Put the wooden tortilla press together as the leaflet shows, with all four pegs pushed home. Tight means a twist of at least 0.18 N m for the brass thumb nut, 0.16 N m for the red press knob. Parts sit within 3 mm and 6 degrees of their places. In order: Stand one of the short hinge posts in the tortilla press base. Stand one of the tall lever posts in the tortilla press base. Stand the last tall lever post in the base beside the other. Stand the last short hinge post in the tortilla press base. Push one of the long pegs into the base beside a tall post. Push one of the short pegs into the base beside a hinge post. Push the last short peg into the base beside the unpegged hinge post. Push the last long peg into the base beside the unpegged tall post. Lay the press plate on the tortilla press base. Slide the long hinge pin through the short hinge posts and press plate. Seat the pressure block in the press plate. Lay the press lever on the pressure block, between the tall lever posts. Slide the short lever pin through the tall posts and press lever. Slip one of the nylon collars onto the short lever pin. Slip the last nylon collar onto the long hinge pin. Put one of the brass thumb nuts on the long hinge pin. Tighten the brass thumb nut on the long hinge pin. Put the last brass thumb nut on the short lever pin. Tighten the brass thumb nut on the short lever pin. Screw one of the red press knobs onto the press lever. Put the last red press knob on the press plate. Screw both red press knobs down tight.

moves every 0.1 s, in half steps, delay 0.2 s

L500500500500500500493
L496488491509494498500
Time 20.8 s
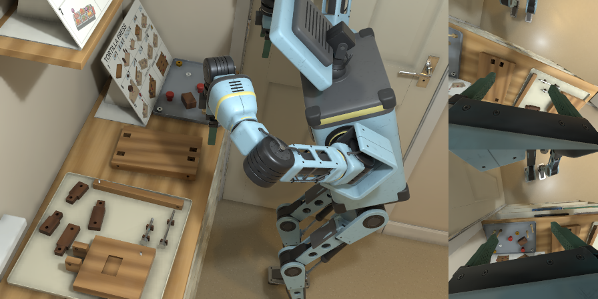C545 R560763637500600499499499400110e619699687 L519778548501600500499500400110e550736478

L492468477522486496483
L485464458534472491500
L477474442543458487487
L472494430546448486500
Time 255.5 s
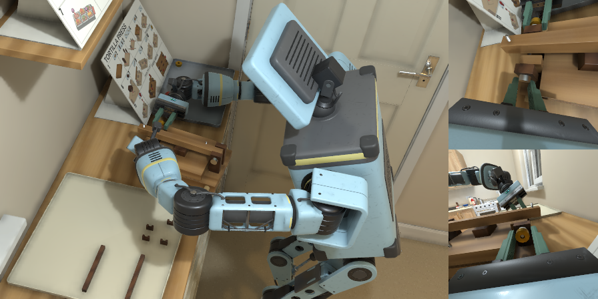C545 R477826601467500406406488533033e572820649 L467831571485571569585545472021e507771466

R500500500514500539489
R500500500501500502500
R500500500488500463500
R500498500476500431500
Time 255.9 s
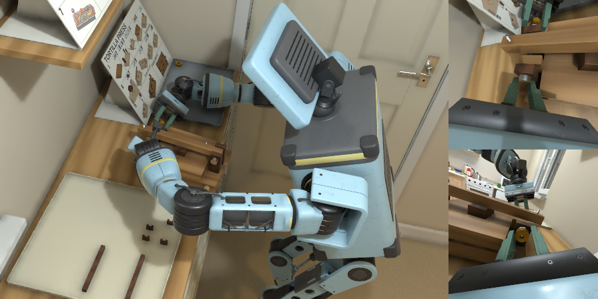C545 R477826601467500406421445528029e572822647 L467831571485571569585545472021e507771466

R500498500469500410500
R500498500465502403496
R500500500467502403500e499480516
R500500500472500421500
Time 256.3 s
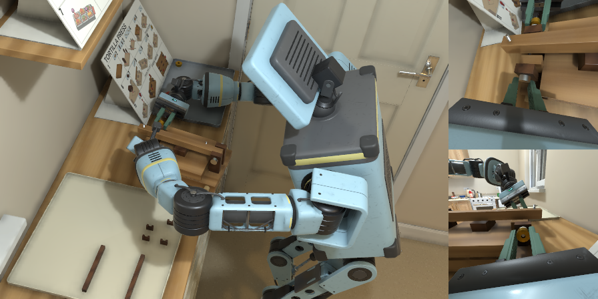C545 R477826601467500406407481533025e572820649 L467831571485571569585545472021e507771466

R500500500481500443500
R500502500488500468500 L498500499
hold
hold
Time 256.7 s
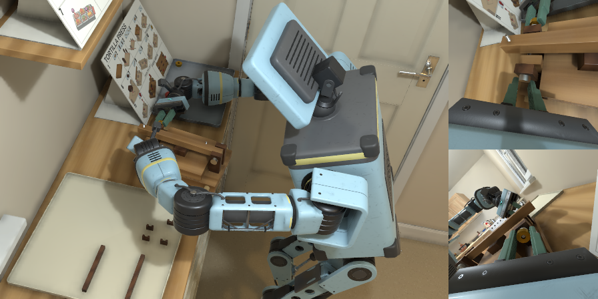C545 R477826601467500406419550529027e572817651 L467831571486571569585544472021e507771466

R500500500508500517510
R500500500514500537507
R500500500520500560500
R501502498526500576500
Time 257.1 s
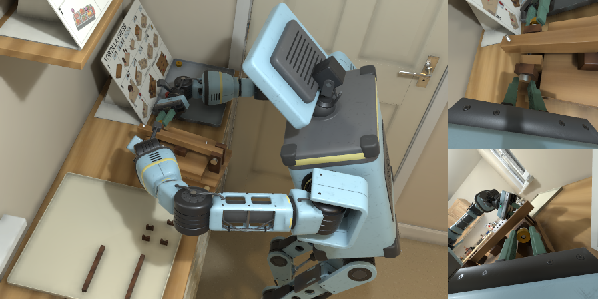C545 R477826601467500406418550529026e572817651 L467831571485571569585545472021e507771466

R501502498528500583500
R500500500528500583500
R500500500523500567500
R500500500515498544488
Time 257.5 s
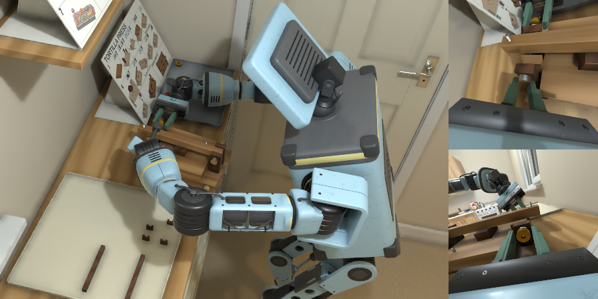C545 R477826601466500406406495534033e572820649 L467831571485571569585545472021e507771466

R500500500504498509500
R498500499491500474500
R500500500482502445500
R500500500476502431494e501484517
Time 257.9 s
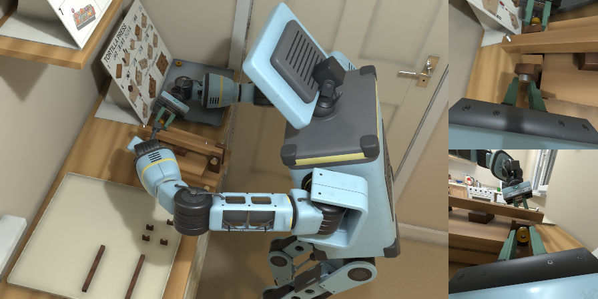C545 R477826601467500406413462531026e572821647 L467831571485571569585545472021e507771466

R500498500478500440500
R500500500485500456500
R500500500494500477500
hold
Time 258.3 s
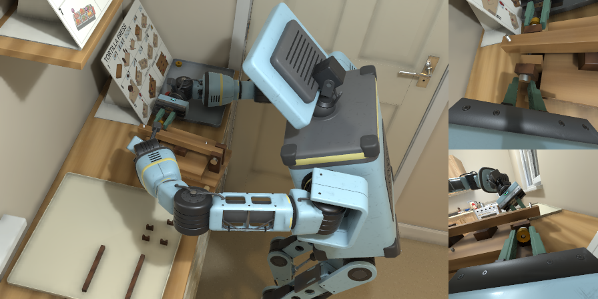C545 R477826601466499406406507533025e572819650 L467831571485571569585545472021e507771466

R500500500499500498500
hold
R500500500499500498510
R500500500499500498508
hold
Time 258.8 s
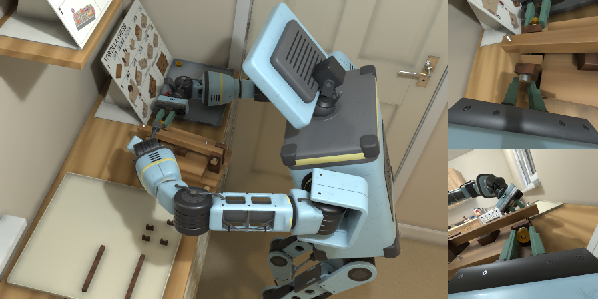C545 R477826601467500406407517533025e572818650 L467831571486571569585544472021e507771466

hold
R501500504500500500505 L500500500500500500512
R507500521
R514498539 L501496498500500500508
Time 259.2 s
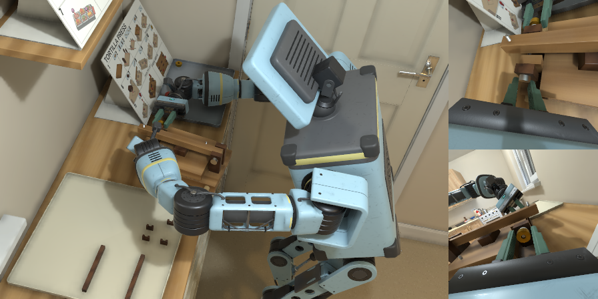C545 R477826601467500406407518533033e572818650 L467831571485571569585545472021e507771466

R517480549 L504474485
R516456546 L508448471
R509442526 L509424469
R502446507 L508416473
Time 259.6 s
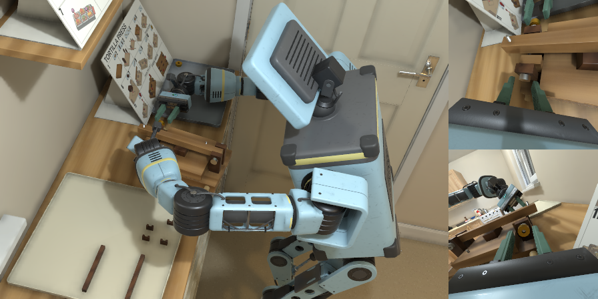C545 R480824608466500406407518533038e575816653 L467828570485571569585545472036e508769464

R500468500 L504420485
R500488500 L501434496
L501462502
hold
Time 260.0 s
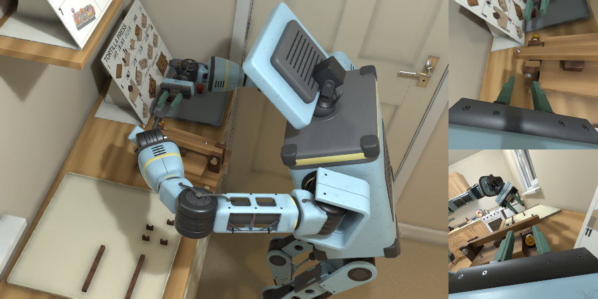C545 R481814612467500406407518533038e576812657 L468811564485571569585545472036e509760457

L500500500
hold
hold
B504495500
B511487500
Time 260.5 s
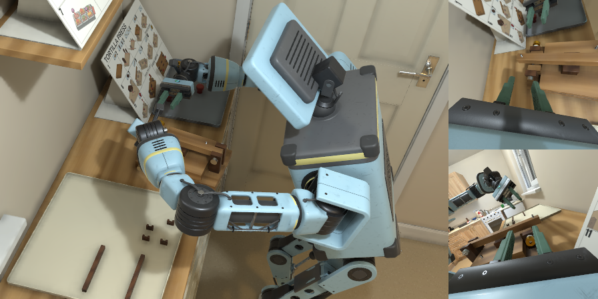C545 R481814612467500406407518533038e576812657 L468806564485571569585545472036e509758456

R496504505 B517479499
B520475499
B519477499
B513484500
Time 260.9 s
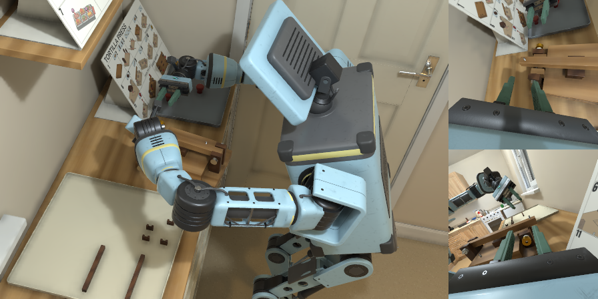C545 R478813617466500406407518533038e573812663 L465806569485571569585545472036e506758462

B506493500
hold
hold
hold
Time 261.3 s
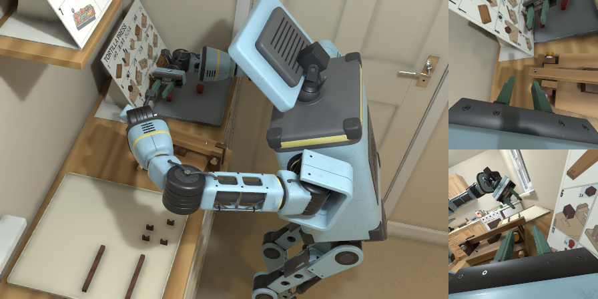C545 R473814627466500406407518533038e568812671 L460806579486571569585545472036e501758471

hold
hold
hold
hold
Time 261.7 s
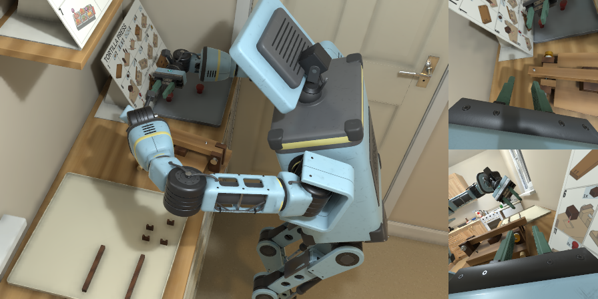C545 R473814626466500406407518533038e569812671 L461806578485571569585545472036e501758470

L526504491510502493500
L554510480521504485500
L576516467527504477500
L591516464533506472500
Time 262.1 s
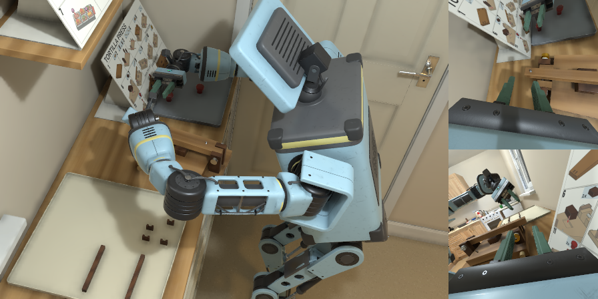C545 R473814626466500406407518533038e569812671 L463806578487569571585544472036e502759468

L598518461535508471500
L599516459536510469497
L599516459535512466500
L599516457534514468500
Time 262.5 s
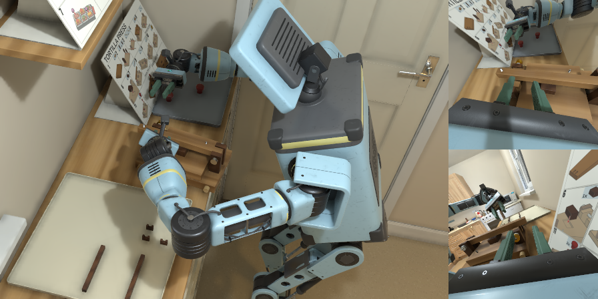C545 R473814626466500406407518533038e569812671 L484810569504548587593531478034e507773450

L599516457532514468500e563588445
L595516458530516467500e567580455
L590520461530516469500e566576465
L581524463527516472500
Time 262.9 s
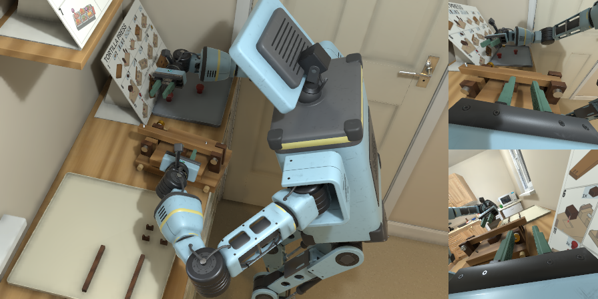C545 R473814626466500406407518533038e569813671 L506813559522523595596513475033e520793436

L555530474518512480500
L530528488510506488500
L514520496504504495500
hold
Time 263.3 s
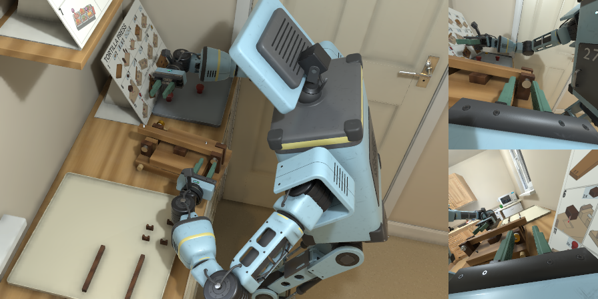C545 R473814626466500406407518533038e569813671 L520819552532503595595500468033e532806430

hold
hold
R503504505509498498495
R505508512519496497500
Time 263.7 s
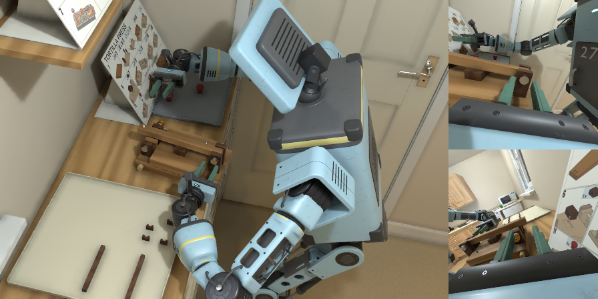C545 R473814626466500406407518533038e569813671 L522821552534501594594500466033e534809430

R509510521528496496500
R511512526533494493500
R513514535537494494500
R514518546541494493500
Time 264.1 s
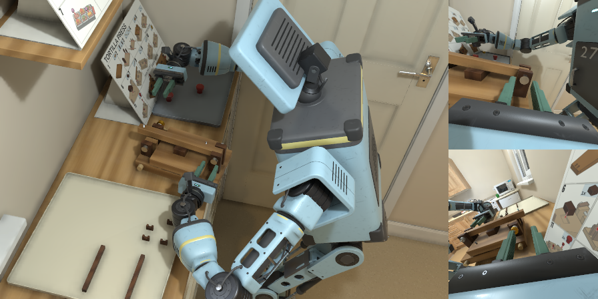C545 R475816629469516406407515533033e568809674 L522821552534501594594500466033e534808430

R517520557546492492500
R518520568548490491500
R519520580550490491500
R520522591552492492500
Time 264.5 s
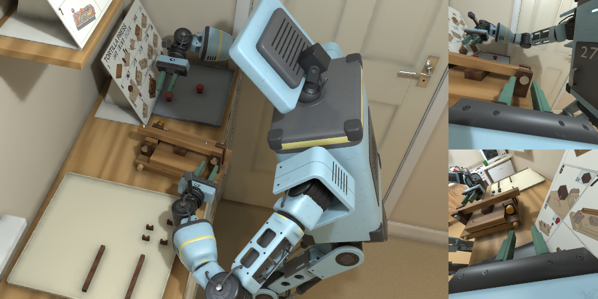C545 R478820640476547415406510532033e568799678 L522821552534501594594500466033e534808430

R522524600553492490500
R523524608553490490500
R522524614555490491500
R520524620555490491500
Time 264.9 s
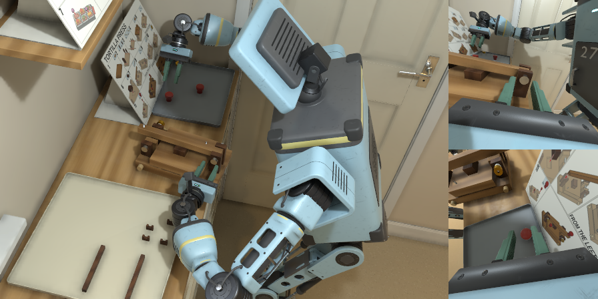C545 R482824657484574435404505529033e566790681 L522821552534501594594500466033e534808430

R520522620550492491500
R518520619550492493500
R515516615548492493500
R512514605541492493500
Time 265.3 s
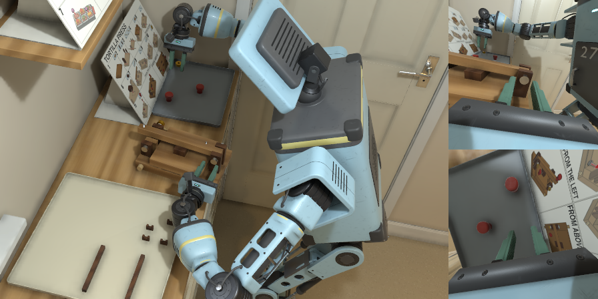C545 R488830687495596472403501523033e565784681 L522821552534501594594500466033e534808430

R505512576529494494500
R499512548516496496500
R497512526506498500500
R498510514
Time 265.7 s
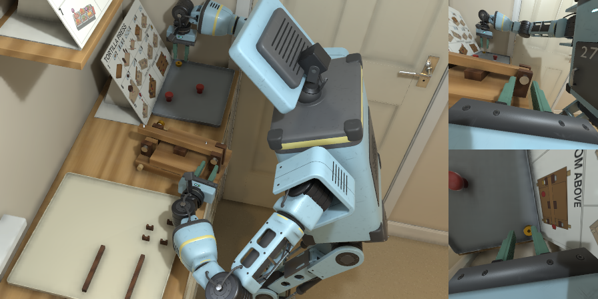C545 R490833707501600498402501518033e562780680 L522821552534501594594500466033e534808430

R500506506
hold
hold
hold
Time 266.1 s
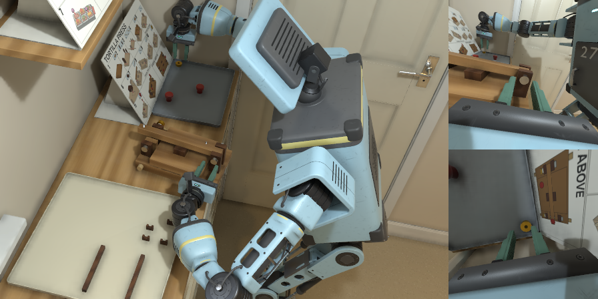C545 R490834710500600500402500518033e560780679 L522821552534501594594500466033e534808430

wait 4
R496516501 L506504510502498499500
R493530502 L512506522
R494532500502498501500 L515506529502498501500
R496528501 L513504529502498501500
R499524502 L510504517
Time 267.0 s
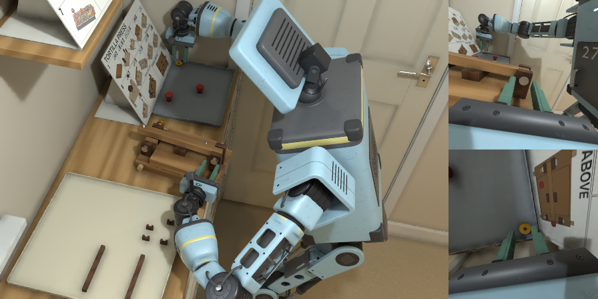C545 R489838710500600500402500518033e559782678 L523821554533500594594499467033e534810432

R500516500500500500503 L504502507500500500467
R500510500
R500506500500500500464 L499500502
R500504500
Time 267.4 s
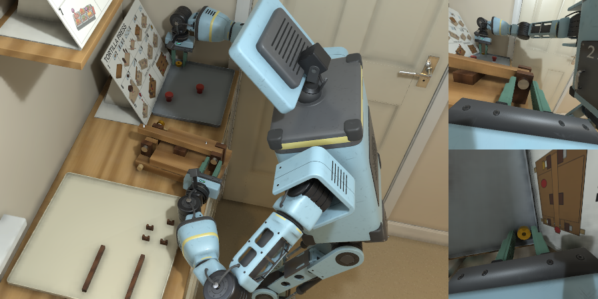C545 R489843710500600500401500517036e558784677 L525822559532499595595500468024e533813434

R500504500
hold
hold
hold
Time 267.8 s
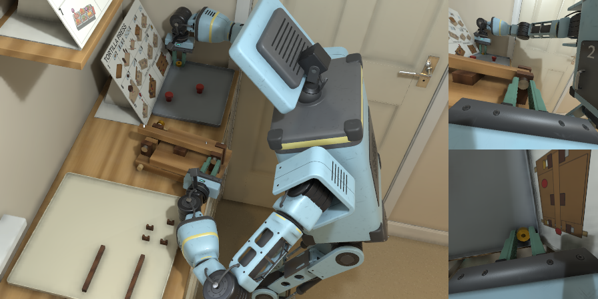C545 R489843710500600501401500517024e558784677 L525822559532499595595500468020e533813434

R500494500
R500484500
R500472500
R499468496498500501500
R497474472493502502500
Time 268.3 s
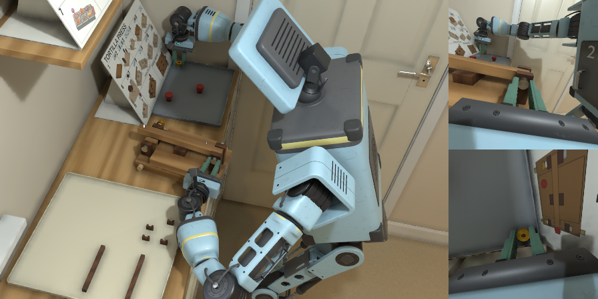C545 R489842710500600500401500517024e558783677 L525822559532499595595500468020e533813434

R497486443486502504500
R500490421480502505500
R503488409476502506500
R507486396474502505500
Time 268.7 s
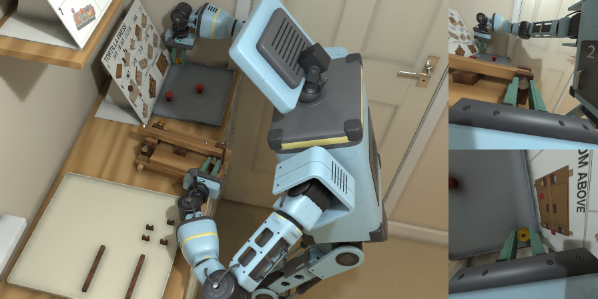C545 R488837704498600495402499518024e562782680 L525822559532499595595500468020e533813434

R510482384471502506500e539506517
R513480375466502509500
R518480370464502509500
R524482365462502508500
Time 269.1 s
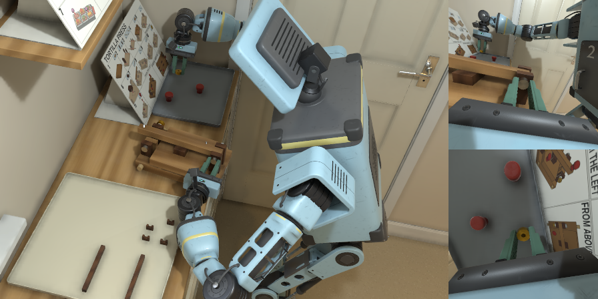C545 R490833681493597477402498519024e569785683 L525822559532499595595500468020e533812434

R525480361462504510500
R529478363460504509500
R534478364458502509500
R538482367457502511500e539510509
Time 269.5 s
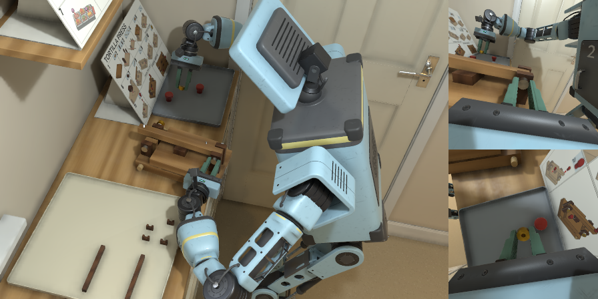C545 R494829652486587453403496522024e578788686 L525822559532499595595500468020e533812434

R540484374457504511500
R546484382458504509500
R548486389460502509500
R549488402459502511500
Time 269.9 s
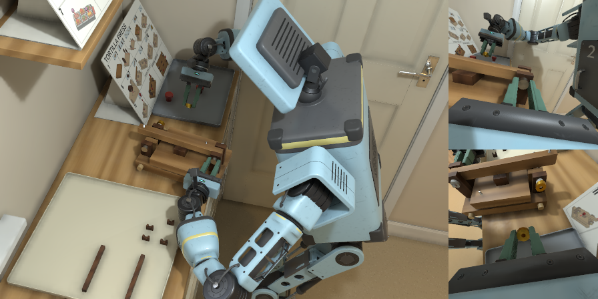C545 R502825623479568429403496526024e586790688 L525822559532499595595500468020e533812434

R550490410460504509500
R551492421462504510500
R552494434466502511500
R551496446469502508500
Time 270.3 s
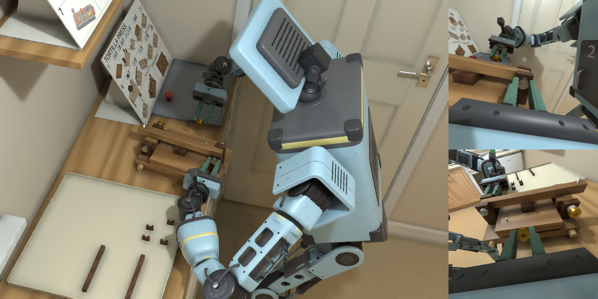C545 R513822601473542414404498529024e594795688 L525822559532499595595500468020e533812434

R549496453469502506500
R546498463471502506500
R543498473475502507500
R538498482479502507500
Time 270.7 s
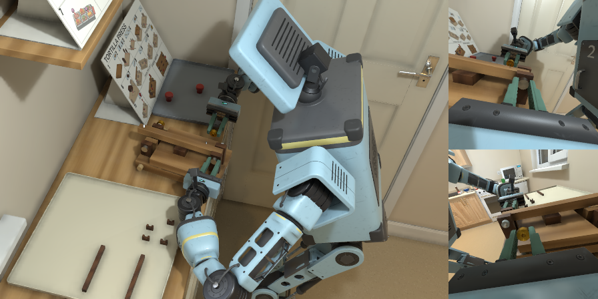C545 R524821588469518407405499531024e602801687 L525822559532499595595500468020e533812434

R530498488484502504500
R519500493491500502500
hold
hold
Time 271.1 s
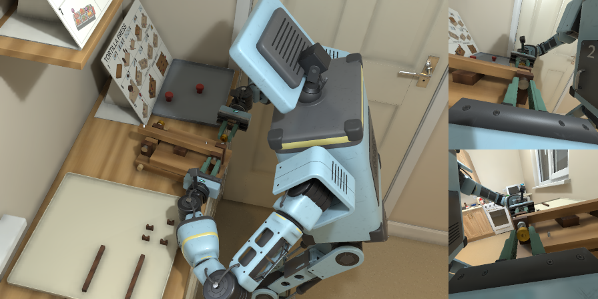C545 R533821584467502406406500533024e611808683 L525822559532499595595500468020e533812434

hold
hold
R495500495 L501500502
R491498487 L503500505
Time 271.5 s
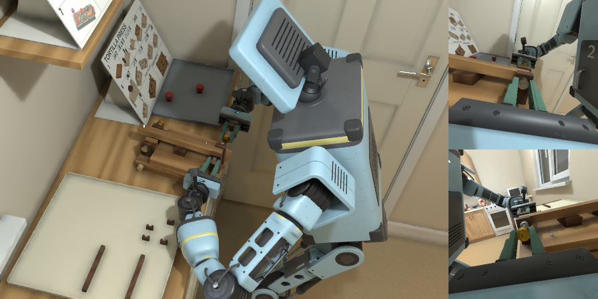C545 R533821584467501406406500533024e611809683 L525822559532499595595500468020e533812434

R492498485 L501500504
R493500488
R494500490
R496500491
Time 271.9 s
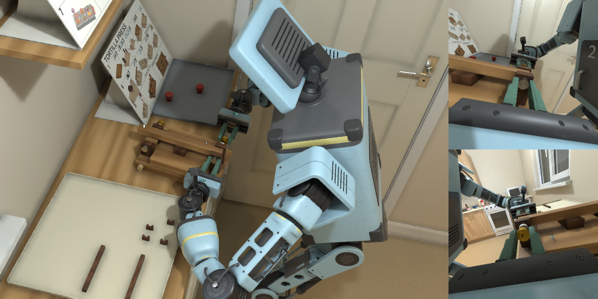C545 R532821581467501405405500533024e609811682 L525822559532499595595500468020e532813435

Re491496502
hold
hold
hold
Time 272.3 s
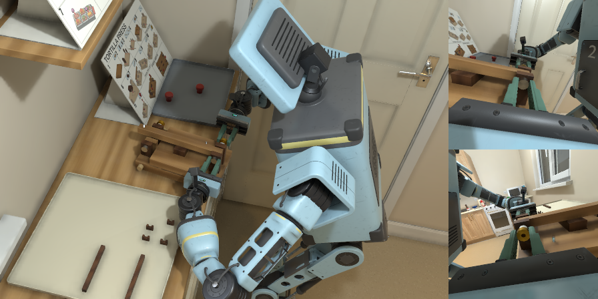C545 R531821580467501405405500533024e607811682 L525822559532500595595500468020e532813435

R497498495504500514500 L500500500496500484500
R496500493511500528500 L500500500490500470500
R498500493511500534500 L500500500487500465500
R498500493511500534500 L500500500489500466500
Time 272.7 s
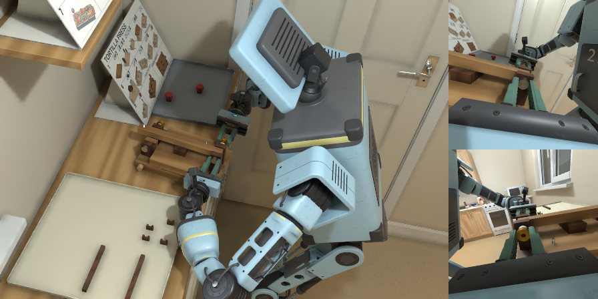C545 R531821579467501405406493533024e607812682 L525822559532499595594491468020e532812435

R497500495511500534500 L500500500489500466500
R499500496510500530508 L501500502490500470507
R499500498501500502500 L501500502498500493500e491492502
R499500498490500468500 L501500502507500521500e498500501
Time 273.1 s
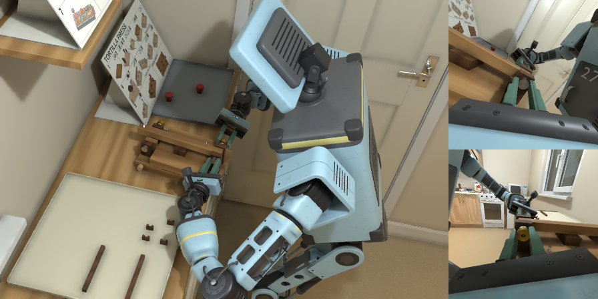C545 R531821578467501406410469531024e607815680 L525822559532499595590468469021e531810434

R499500498478500438500 L501500502514500546500
R499500498471500419500 L501500502520500562500
R501500498469500412500 L501500502523500567500
R501500498469502410500 L501500502525502567500
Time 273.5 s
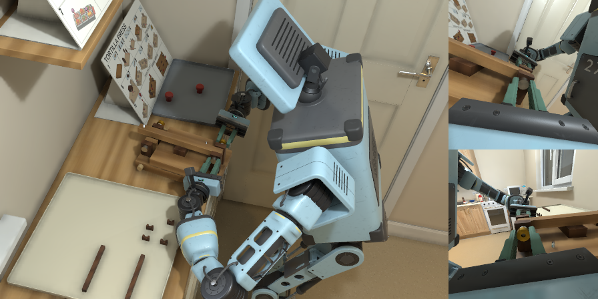C545 R531821578467501405405497533025e606813681 L525822559532500595594486468021e531810434

R501500498470502408500 L501500502524500569500
R501500498470500408500 L501500502524500569500e513520506
R501500498469500410500 L501500502525500567500
R499498498469500410500e478476510 L501500504525500567500
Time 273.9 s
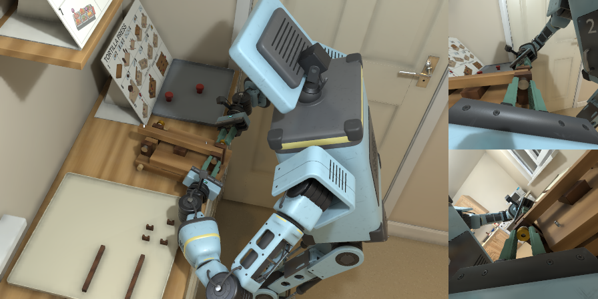C545 R531821578467501406428564526025e603809683 L525822559532500595587539471021e535816435

R499498498469500410500 L501500502522500569500
R501500498469500412500 L503500503522500569500
R501500498469500412500 L503500503525500567500
R501498498470500415500 L501500502523500565500e514518510
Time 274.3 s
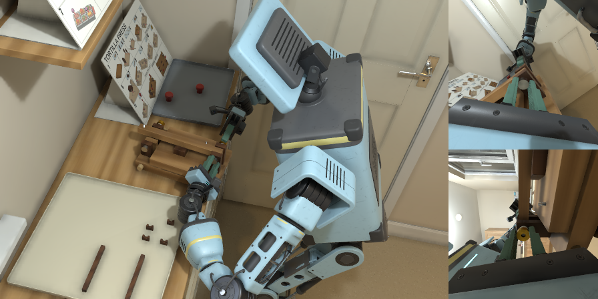C545 R530821578467501406486599506025e599803686 L525822559532500595556581481021e538820436

R499498498477500429500 L501500502518500553500
R499498498484500454510 L501500502512500537510
R501500498497500495508 L501502502500500500507e505510505
R501500498512500537500 L501500502486500463500
